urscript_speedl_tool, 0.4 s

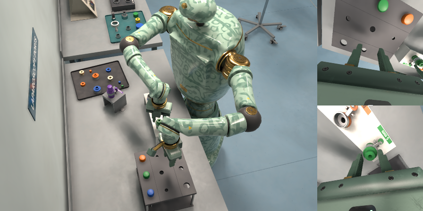R 1 1107 845, 0 100 0, 97 0 -25, 37. L 41 1023 587, 0 100 0, -39 0 92, 40. Base. Camera 1254, 0 76 65, 100 0 0

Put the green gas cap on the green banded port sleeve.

speedl(in_tool([0.091, -0.089, -0.082, 0.00, -0.01, -0.23]), a=5) # right
rq_move(169) # right
speedl(in_tool([0.000, 0.000, 0.000, 0.00, 0.00, 0.00]), a=5) # left
rq_move(163) # left
set_base([0.000, 0.000, 0.000])
